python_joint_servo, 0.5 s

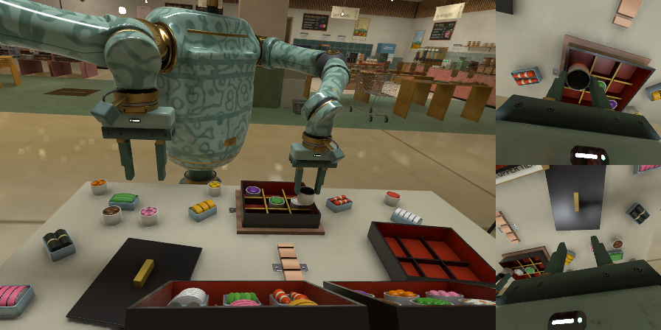R joints 42 102 -41 135 123 -96 -66, 293 -401 213, 1 0 -100, -74 -68 -1, 46. L joints 93 -1 -106 73 118 -89 54, 469 -51 106, 0 1 -100, -73 -68 -1, 43. Torso joints 357. Base. Camera 707 -640 447, -54 73 -42, 78 62 7
right.servo_j([0.738, 1.781, -0.709, 2.360, 2.150, -1.676, -1.153])
right.gripper.move(0.046)
left.servo_j([1.631, -0.023, -1.855, 1.282, 2.061, -1.545, 0.941])
left.gripper.move(0.043)
torso.move(0.357)
base.move(0.000, 0.000, 0.000)

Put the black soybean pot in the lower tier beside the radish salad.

right.servo_j([0.740, 1.783, -0.710, 2.361, 2.151, -1.674, -1.154])
left.servo_j([1.556, -0.063, -1.867, 1.222, 1.989, -1.496, 0.894])
left.gripper.move(0.042)
